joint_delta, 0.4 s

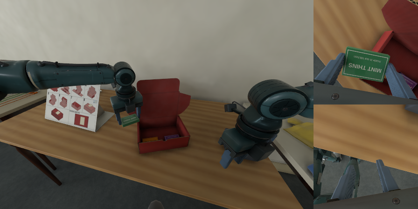R joints 128 64 -113 138 110 -86 56, 293 -221 940, 0 0 -100, 26 -97 0, 39. L joints 113 29 -105 98 99 -85 96, 484 119 945, 15 8 -99, 50 -87 0, 74. Torso joints 295. Base. Camera 119 0 1245, 85 0 -53, -1 -100 0

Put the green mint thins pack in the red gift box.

R500501500500500500499500 L436292519293488528388497 B500500500
